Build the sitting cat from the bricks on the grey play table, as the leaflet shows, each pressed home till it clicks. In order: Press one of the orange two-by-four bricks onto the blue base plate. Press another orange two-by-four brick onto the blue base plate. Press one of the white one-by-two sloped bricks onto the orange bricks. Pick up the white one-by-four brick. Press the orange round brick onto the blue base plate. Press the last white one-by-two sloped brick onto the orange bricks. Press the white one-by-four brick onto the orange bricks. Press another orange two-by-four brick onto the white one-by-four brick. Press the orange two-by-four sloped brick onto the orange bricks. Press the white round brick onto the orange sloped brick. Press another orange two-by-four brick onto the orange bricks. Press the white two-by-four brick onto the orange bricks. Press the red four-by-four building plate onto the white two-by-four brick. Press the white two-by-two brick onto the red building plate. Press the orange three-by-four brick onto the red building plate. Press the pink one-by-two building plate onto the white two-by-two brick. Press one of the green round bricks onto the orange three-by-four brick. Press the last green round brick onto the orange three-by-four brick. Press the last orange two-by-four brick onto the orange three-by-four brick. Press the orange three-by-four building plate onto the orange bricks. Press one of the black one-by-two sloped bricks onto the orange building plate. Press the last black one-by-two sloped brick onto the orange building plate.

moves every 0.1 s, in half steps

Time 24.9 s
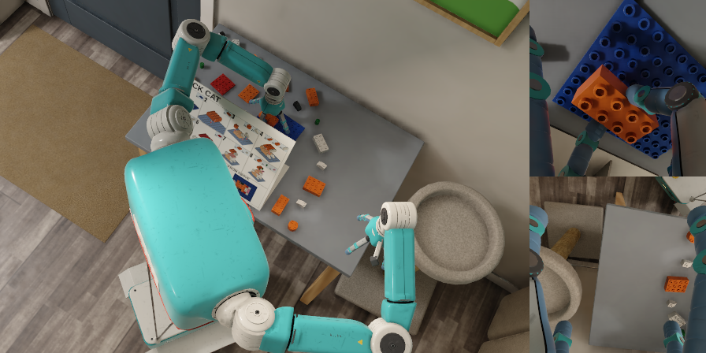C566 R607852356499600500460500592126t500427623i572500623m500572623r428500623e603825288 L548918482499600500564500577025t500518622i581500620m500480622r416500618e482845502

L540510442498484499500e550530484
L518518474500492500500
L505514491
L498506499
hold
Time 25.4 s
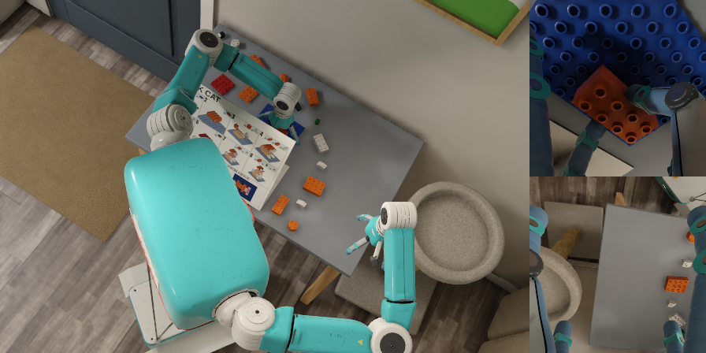C566 R607852356499600500460500592126t500427623i572500623m500572623r428500623e603825288 L554922474499600500558500582025t500518622i581500620m500480622r416500618e489850499

hold
hold
L502502501
L504508500
L503508499
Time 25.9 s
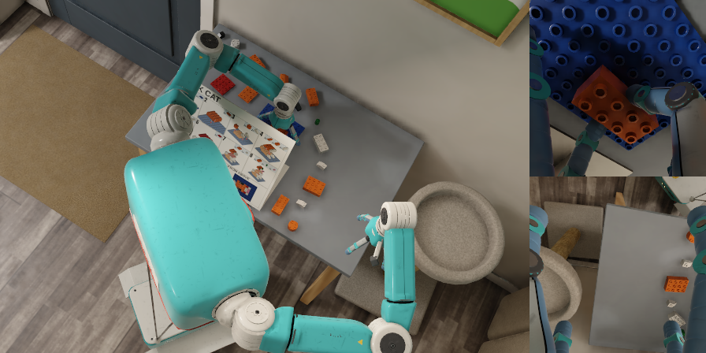C566 R607852356499600500460500592126t500427623i572500623m500572623r428500623e603825288 L555923474499600500558500581025t500518622i581500620m500480622r416500618e489851499

L500504500
L500504500
L498506499
hold
hold
L498510499
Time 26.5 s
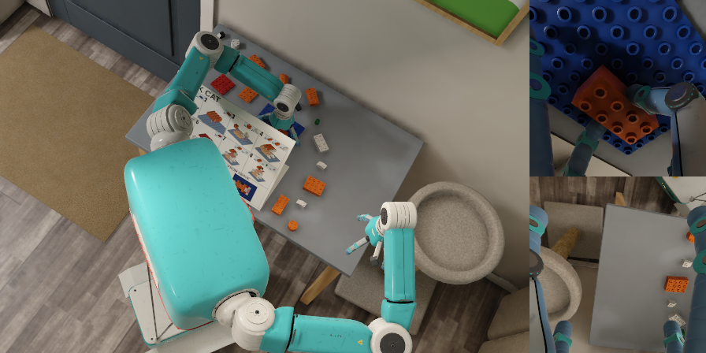C566 R607852356499600500460500592126t500427623i572500623m500572623r428500623e603825288 L555924474500600500558500581025t500518622i581500620m500480622r416500618e490851499

L498518499
L497522501
L497528501500500500500
L497526501
hold
